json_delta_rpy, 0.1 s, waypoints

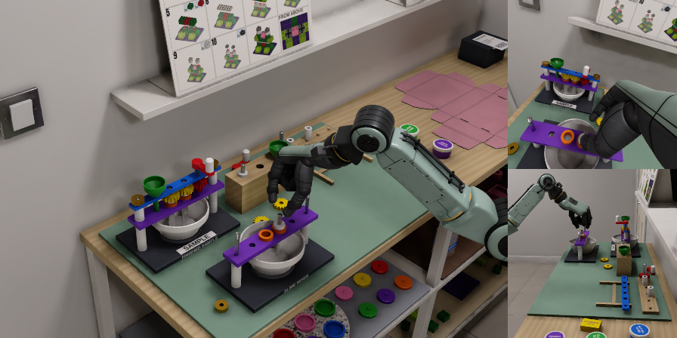R 577 163 172, 17 31 -93, 88 -47 0, 17, tips 20 31 149, 20 82 150, 8 52 88, -13 48 80. Base. Camera 115 1134 1000, 39 -72 -57, -87 -49 3

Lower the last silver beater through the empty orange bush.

{"arm": {"position": {"x": 15.4, "y": -8.9, "z": 3.1}, "rotation": {"roll": 0.0, "pitch": 0.1, "yaw": 0.4}, "thumb": {"thumb_x": 0.2, "thumb_y": 0.1, "thumb_z": 0.0}, "index": {"index_x": -0.6, "index_y": -0.4, "index_z": 0.2}, "middle": {"middle_x": 0.0, "middle_y": 0.0, "middle_z": 1.6}, "ring": {"ring_x": 0.0, "ring_y": 0.0, "ring_z": 0.2}}, "base": {"forward": -0.1, "left": 0.0, "turn_left": 0.0}}
